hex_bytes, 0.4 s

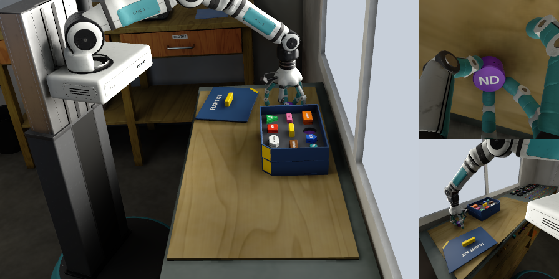R 227 869 1672, 0 100 0, 54 0 84, 37, tips 0 -26 148, 72 -23 147, 15 22 148, -16 21 148, -72 -23 147. Base. Camera 1708, -4 52 86, 100 8 0

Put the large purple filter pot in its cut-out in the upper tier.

7F97F8726800800800DD280081B7F58008008007FD7F17F380F7EF7F5800800800800800800
